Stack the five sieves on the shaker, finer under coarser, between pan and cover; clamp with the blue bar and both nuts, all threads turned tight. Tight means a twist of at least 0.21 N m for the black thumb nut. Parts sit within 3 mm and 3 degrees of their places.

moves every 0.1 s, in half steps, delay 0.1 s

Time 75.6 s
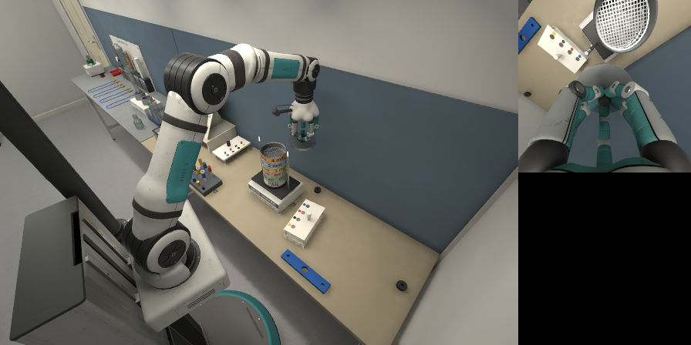C544 R527644438500600500573500569015t500485645i514495645m510512646r490512646l486495646e464555363

R424484514
R420500510
R418512506
R429528502
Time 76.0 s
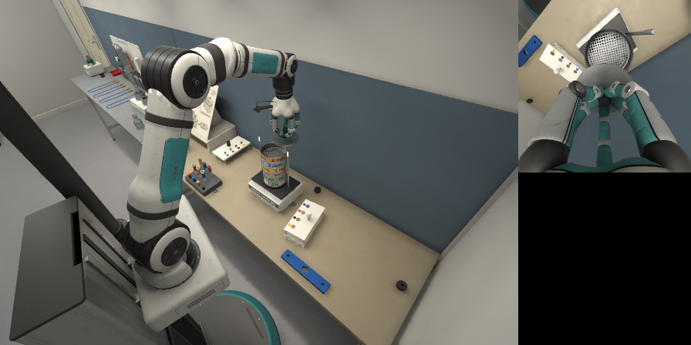C544 R510643442500600500573500569015t500485645i514495645m510512646r490512646l486495646e456550362

R447538502
R471536501
R490526498
R498514496
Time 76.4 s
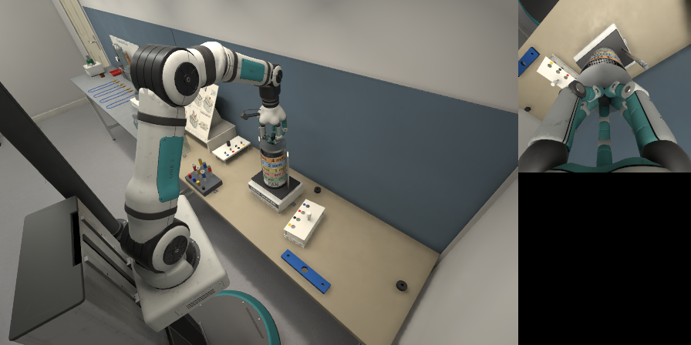C544 R501650443500600500573500569015t500485645i514495645m510512646r490512646l486495646e452549362

R500504496
hold
R498498496
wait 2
Ri486507492l515507491
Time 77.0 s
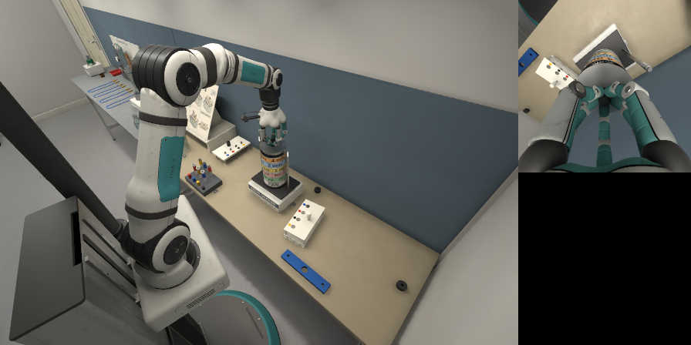C544 R500652443500600500573500569015t500485645i514495646m510512646r490512646l486495646e452549362

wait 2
R498504496
R498512496
R498516496
R500516496
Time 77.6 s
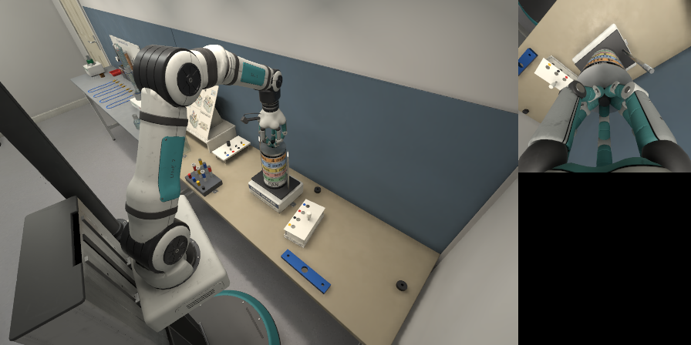C544 R500654443500600500573500569015t500485645i514495646m510512646r490512646l486495646e452550362

R501514497
R499512498
R499506498
hold
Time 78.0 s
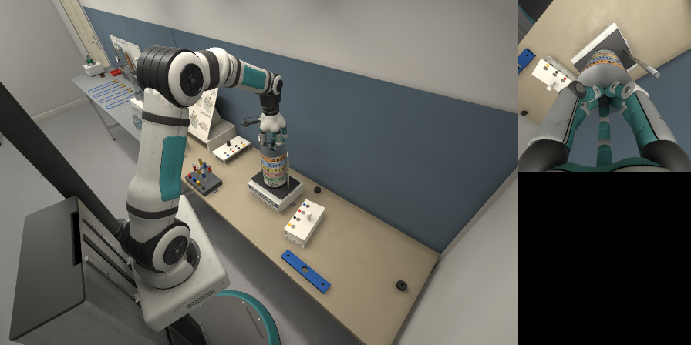C544 R500657443500600500573500569015t500485645i514495646m510512646r490512646l486495646e453550364

hold
Rt500505497i493503496m493493495r507491494l508503495
R498500496t500501500i499500500m500499500r500499500l501500500
R498498496t500499500i501500500m500501500r500501500l499500500
R498496496m500501500r500501500
R500490496t500499499i501500499m500501499r500501499l499500499
R500478496m500501499
R498458496t500495500i505499500m503504500r497504500l495499500
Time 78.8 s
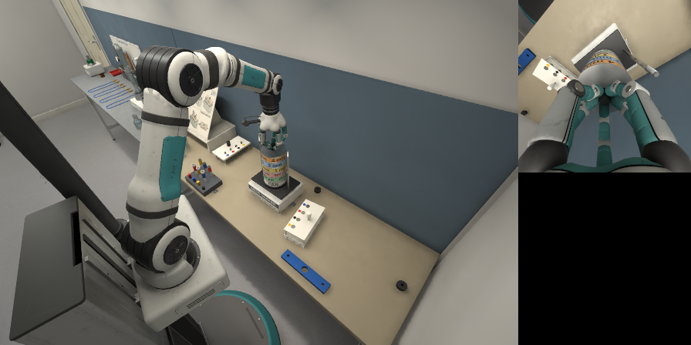C544 R500655443500600500573500569020t500483645i516494646m511514646r489514646l483494646e452550363

R499444498t500491501i510497501m506509500r494508500l492498501
R498450496t500488501i512497501m507510500r493510500l489497501
R500468496r495507500
R501482497r498504500
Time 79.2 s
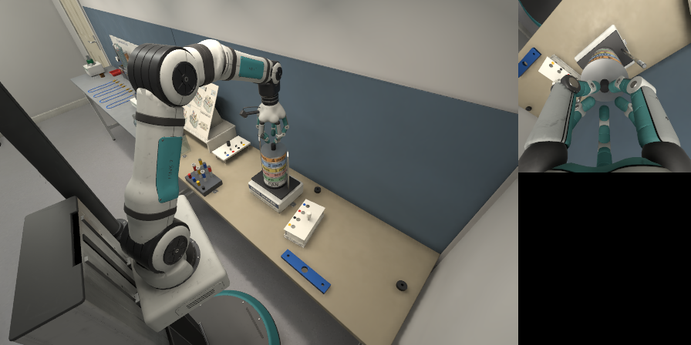C544 R500646443500600500573500569038t500473646i525492646m516521646r484522646l476492646e451548361

Rm501502501
hold
Rl499500500
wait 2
Rt500497502i505498502m501502501r498503502l495499502
Rt500482505i519494504m510514504r490514505l484495504
